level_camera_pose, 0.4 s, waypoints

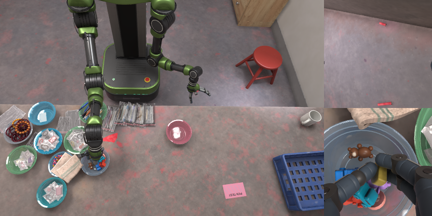R -321 1192 241, -39 92 -8, -45 -11 89, 1, tips 0 -9 145, 12 6 145, -12 12 148. L 381 1373 746, 57 76 -30, -82 53 -23, 126, tips 0 75 145, 12 -74 147, -12 -74 147. Camera 1672, 6 90 43, 100 -7 0
R420798310461592492455489589001t500500500i500500500m500500500 L595843436557576470418553477126t500500500i500500500m500500500

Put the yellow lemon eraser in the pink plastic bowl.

R421792312463592485446492584000t500505498i500499499m500491497 L595843436557576470418553478126
